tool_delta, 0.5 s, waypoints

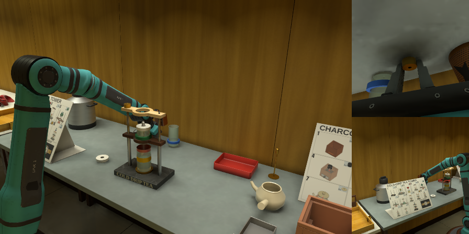R -88 593 1364, 38 84 39, -71 0 70, 27. Base. Camera 610, 0 32 95, 100 -1 0

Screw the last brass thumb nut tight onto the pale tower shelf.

R488499467500500500473 B500500500
